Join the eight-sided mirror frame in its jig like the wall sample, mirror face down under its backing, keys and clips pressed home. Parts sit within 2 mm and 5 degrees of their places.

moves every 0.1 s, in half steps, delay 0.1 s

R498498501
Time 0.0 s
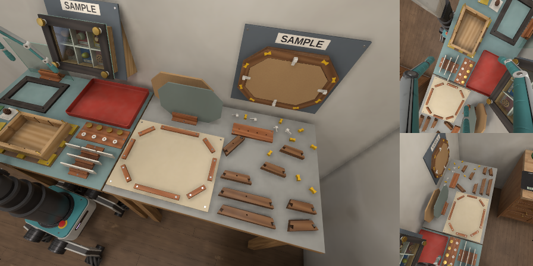C557 R372599365500600500534500594175t500404700i583548700m417548700e369555280

Rt500506500i495497500m505497500
R498496500t500512500i490494500m510494500e495492497
Rt500512500i490494500m510494500e493490496
R498496500t500511500i491495500m509495500
Rt500511500i490495500m510495500
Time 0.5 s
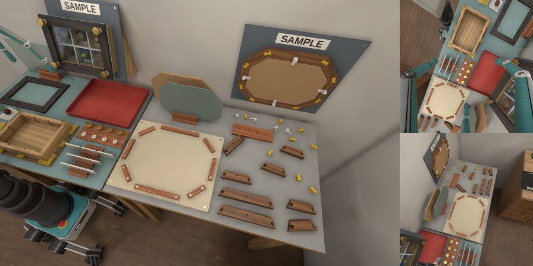C557 R372599365500600500534500594157t500415700i574542700m426542700e369554280

Rt500511500i490495500m510495500
Rt500511500i491495500m509495500
Rt500511500i491494500m509494500
Rt500511500i491494500m509494500
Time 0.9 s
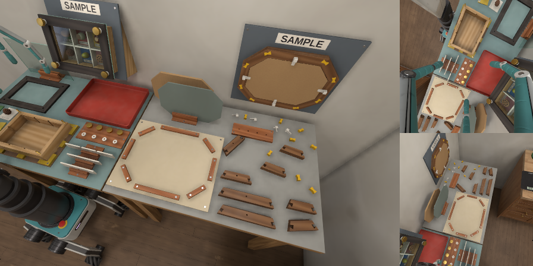C557 R372599365500600500534500594131t500429700i562536700m438536700e368554280

Rt500511500i490494500m510494500
R496498501t500511500i490494500m510494500
R496496501t500511500i490494500m510494500
Rt500511500i490494500m510494500
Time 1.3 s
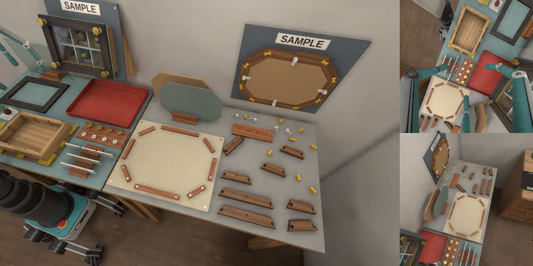C557 R372599365500600500534500594103t500443700i550529700m450529700e368554280

Rt500512500i490494500m510494500
R496498501t500512500i490494500m510494500
Rt500511500i489494500m511494500
Rt500507498i490495498m510495498
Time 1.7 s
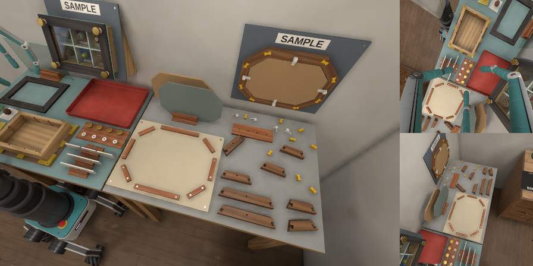C557 R372599365500600500534500594074t500458700i538522700m462522700e368554280

Rt500524494i470483492m530483492
Rt500504499i496498499m504498499
Rt500495502i506503502m494503502 B501497504
B504493510
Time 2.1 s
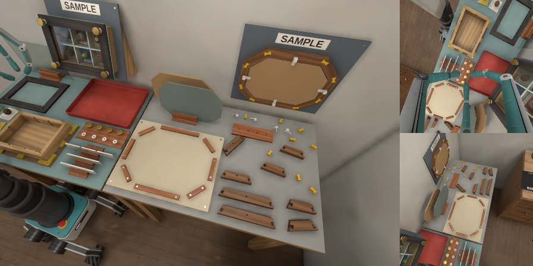C557 R372599365500600500534500594025t500478696i515509695m485509695e368554280

B507489517
B509484523
B511480529
B514476535
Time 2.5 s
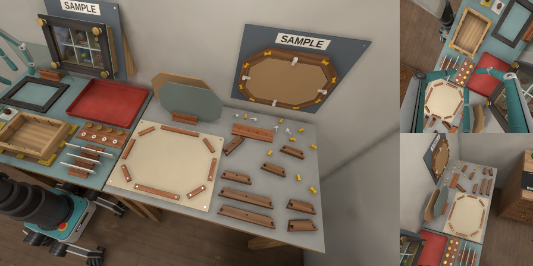C557 R370599364500600500529500596057t500465700i530517699m470517699e370554278

B516472542
B519468548
B521465553
B523462558
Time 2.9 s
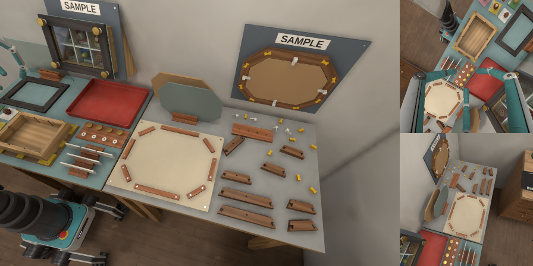C557 R366599358500600500517500598057t500465700i530517699m470517699e377554273

B525459562
B528456567
B529453571
B530451574
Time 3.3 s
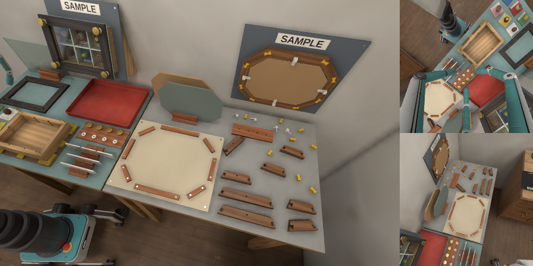C557 R361599350500600500499500600057t500465700i530517699m470517699e387554269

B532450577
B534448580
B534446582
B535445584
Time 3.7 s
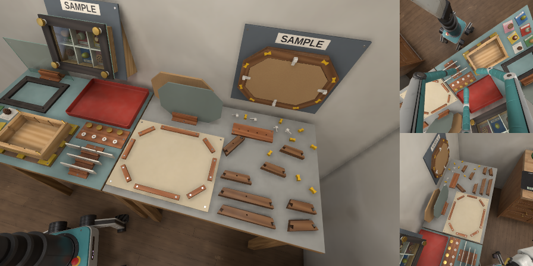C557 R357599338500600500476500597057t500465700i530517699m470517699e401554265

B536445585
B536445585
B535445585
B535445585
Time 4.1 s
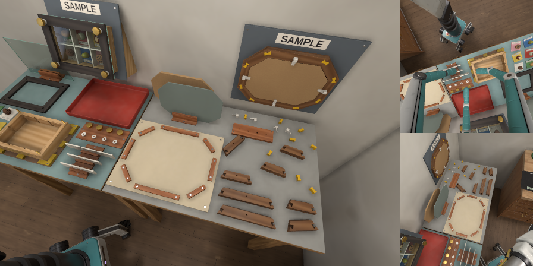C557 R356599324500600500452500588057t500465700i530517699m470517699e417554265

B535445584
B535446583
B534447581
B532449578
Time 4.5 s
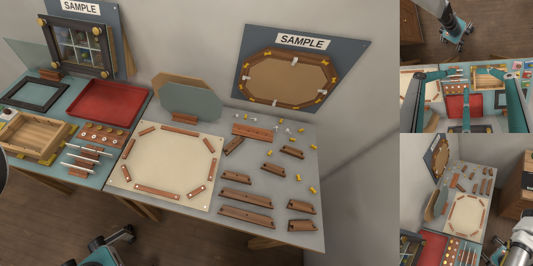C557 R358598311500600500431500573057t500465700i530517699m470517699e432554269

B531451574
B529454571
B528456567
B526459563
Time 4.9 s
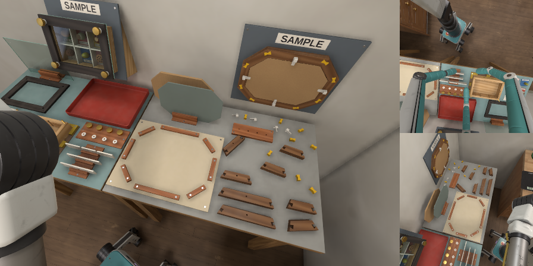C557 R364598300500600500417500555057t500465700i530517699m470517699e445554276

B523461559
B521465554
B519468548
B517472542
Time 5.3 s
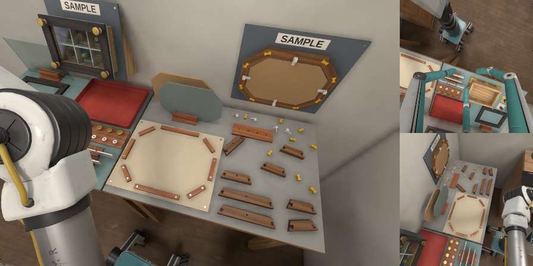C557 R369598292500600500408500540057t500465700i530517699m470517699e453554283

B514476536
B511480530
B509484524
B507488517
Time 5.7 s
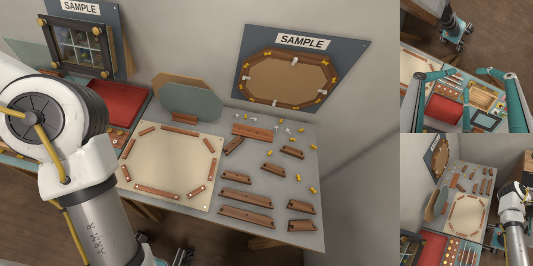C557 R373598288500600500404500529057t500465700i530517699m470517699e457554288

B504493511
hold
hold
hold
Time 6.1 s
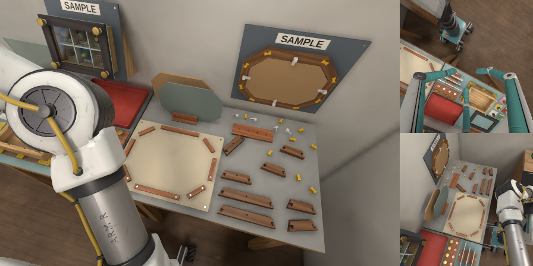C557 R375598287500600500403500525057t500465700i530517699m470517699e459554290

hold
hold
hold
hold
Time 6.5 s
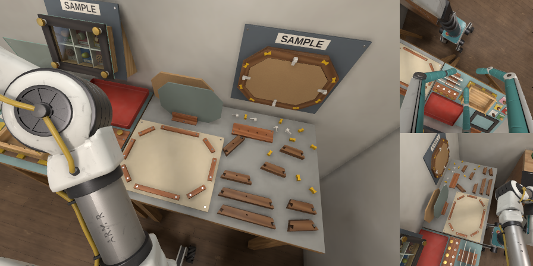C557 R374599287500600500403500526057t500465700i530517699m470517699e459554290

hold
R501504498e499512508
R500516500e499528515
R501536503498500499500e502542520
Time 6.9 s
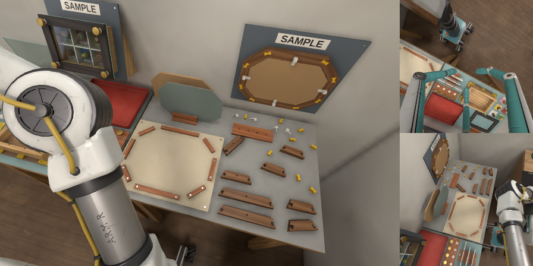C557 R374599287500600500403500526057t500465700i530517699m470517699e459554290

R501554504e506550521
R501562503e508550520
R500556500e507546517
R501546498e506540513
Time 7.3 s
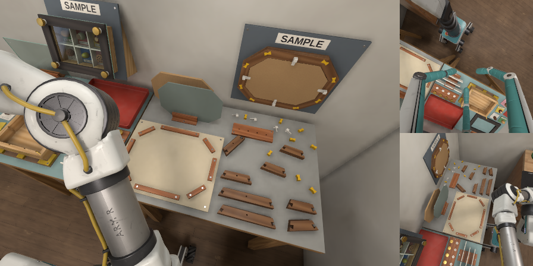C557 R375606288500600499403500526057t500465700i530517699m470517699e459561293

R499544496e505538510
R499546496e505538510
R498544493e504536508
R499532491502500501500e501534503
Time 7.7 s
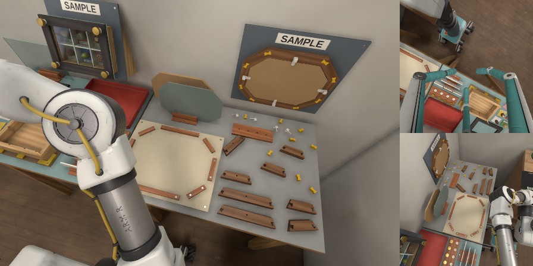C557 R375614288500600499403500526057t500465700i530517699m470517699e460567295

R497516491e501520498
hold
hold
hold
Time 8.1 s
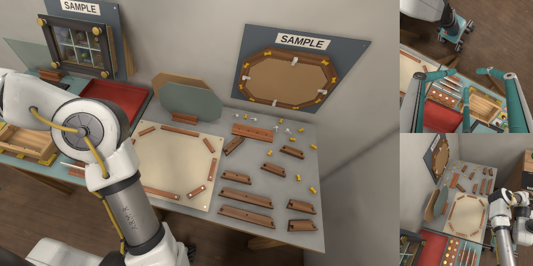C557 R374618287500600500403500526057t500465700i530517699m470517699e460570295

hold
hold
hold
E494500
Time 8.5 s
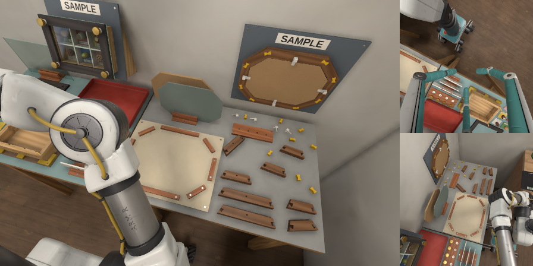C557 R374618287500600500403500526057t500465700i530517699m470517699e460570295

E475500
E445501
E412501
E382502
